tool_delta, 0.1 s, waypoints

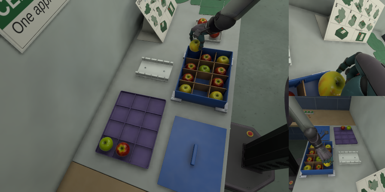R 194 630 656, -1 100 2, -44 -2 90, 38, tips 15 10 125, 15 81 125, 6 46 63, -10 43 56, -22 42 50. Base. Camera 770, -11 87 49, 99 13 0

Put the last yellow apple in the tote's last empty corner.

R500499550500500500485t501513499i501487499m500499501r500500500l501499501 B500500500
